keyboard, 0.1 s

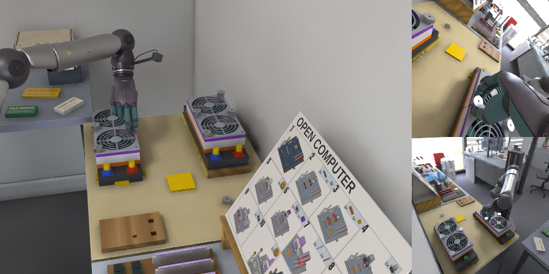R -202 750 1231, 0 100 0, 14 0 -99, 19, tips 15 29 124, 24 63 125, 6 62 126, -10 42 56, -22 42 51. Base. Camera 848, 1 54 84, 100 -2 0

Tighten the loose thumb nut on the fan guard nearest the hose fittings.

> q10 z8 thumb 0 -3 0 index 0 3 0 middle 0 2 0
